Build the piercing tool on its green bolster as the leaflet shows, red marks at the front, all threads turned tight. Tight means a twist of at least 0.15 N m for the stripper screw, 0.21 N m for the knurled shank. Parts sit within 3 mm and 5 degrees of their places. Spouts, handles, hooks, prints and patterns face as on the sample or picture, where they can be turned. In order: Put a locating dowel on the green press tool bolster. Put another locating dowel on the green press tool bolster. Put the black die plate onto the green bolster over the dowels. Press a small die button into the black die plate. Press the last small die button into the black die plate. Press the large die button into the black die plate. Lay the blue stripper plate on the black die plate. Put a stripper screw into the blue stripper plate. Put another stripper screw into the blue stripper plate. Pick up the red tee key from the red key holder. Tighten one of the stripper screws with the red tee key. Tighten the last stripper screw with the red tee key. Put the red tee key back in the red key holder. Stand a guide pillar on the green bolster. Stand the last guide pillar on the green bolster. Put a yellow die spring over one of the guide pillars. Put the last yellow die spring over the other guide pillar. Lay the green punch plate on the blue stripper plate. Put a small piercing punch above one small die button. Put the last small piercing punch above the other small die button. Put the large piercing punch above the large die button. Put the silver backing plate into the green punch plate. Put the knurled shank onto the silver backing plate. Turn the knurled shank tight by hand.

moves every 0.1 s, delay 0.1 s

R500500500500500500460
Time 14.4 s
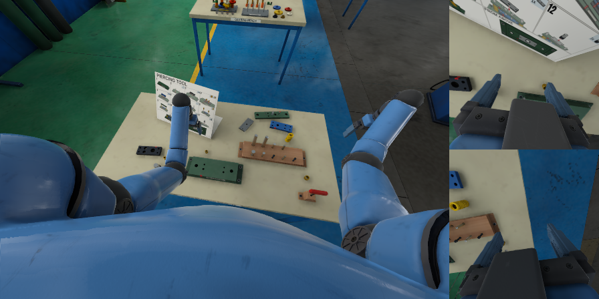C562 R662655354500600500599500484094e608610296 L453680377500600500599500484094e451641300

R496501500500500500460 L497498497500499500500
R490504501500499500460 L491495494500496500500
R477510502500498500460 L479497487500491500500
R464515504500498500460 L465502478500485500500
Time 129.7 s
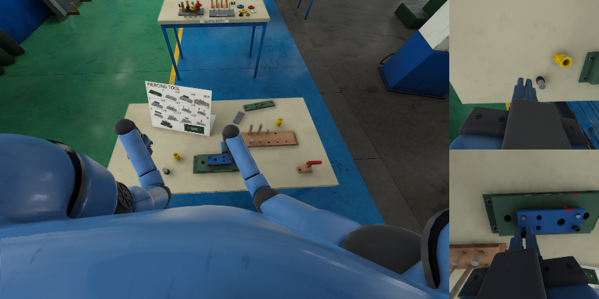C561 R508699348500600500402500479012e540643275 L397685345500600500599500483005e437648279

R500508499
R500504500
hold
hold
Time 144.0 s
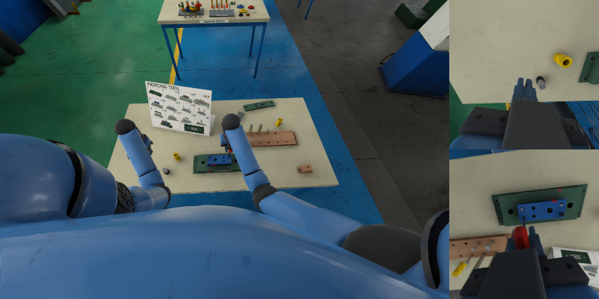C561 R507680348500600500401500487021e539641278 L397685345500600500599500483005e437648279

R501512500
R500508500500501500500
R500506500
R500505500
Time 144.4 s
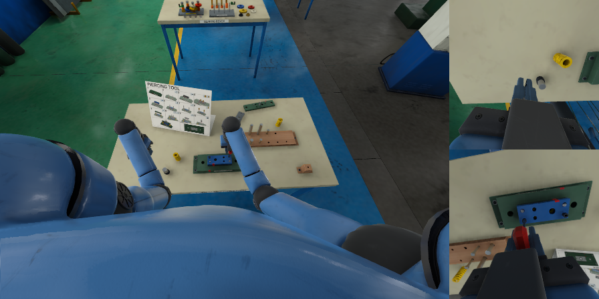C562 R507685348500600500400500490021e540642277 L397685345500600500599500483005e437648279

hold
hold
R501501500500525500500
R501500500500549500500
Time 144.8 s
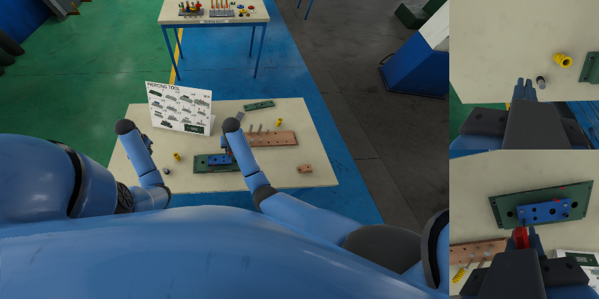C561 R507686349500600500400500491021e540642277 L397685345500600500599500483005e437648279

R501500500500557500500
R501500499500558500500
R501500499500559500500
R500500499500559500500
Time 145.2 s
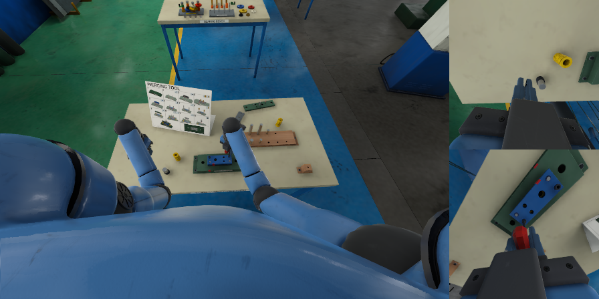C562 R508686348500600500424500565021e540642277 L397685345500600500599500483005e437648279

R500500499499558500500
R500500499499558500500
R500500499499558500500
R500500499500558500500
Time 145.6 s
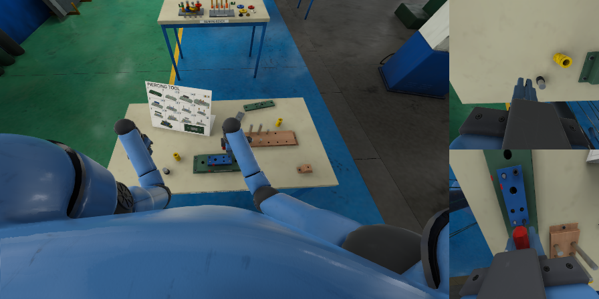C561 R508686348500600500503500600021e540642277 L397685345500600500599500483005e437648279

R500500499500558500500
R500500500499559500500
R500500500499559500500
R500500500500558500500
